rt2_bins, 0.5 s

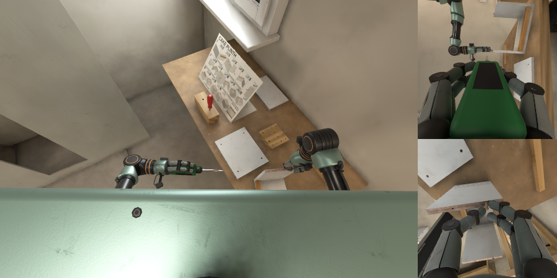R 308 -348 212, -7 -11 -99, 5 -99 10, 2, tips 0 -11 146, 12 10 147, -12 6 146. L 295 72 222, -7 -100 0, 0 0 -100, 35, tips 0 26 145, 12 -27 146, -12 -26 146. Base. Camera 113 0 908, 42 0 -91, 1 -100 0

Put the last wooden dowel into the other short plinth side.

0 128 128 128 128 128 128 215 128 124 128 128 132 128 128 133 129 128 128 128 128 128 128 214 128 128 128 128 128 128 128 128 128 128 128 128
